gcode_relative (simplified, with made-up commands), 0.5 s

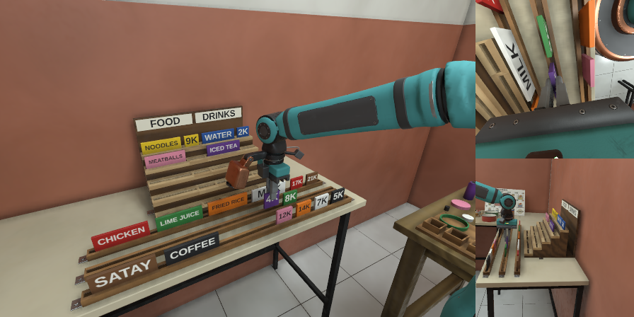R 477 251 54, 0 0 -100, -96 -29 0, 7. Base. Camera -137 458 463, 91 -15 -40, -17 -99 -2

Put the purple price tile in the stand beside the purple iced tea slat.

G91 G1 X99.1 Y6.0 Z52.7 A0.0 B0.0 C0.0 S0.0
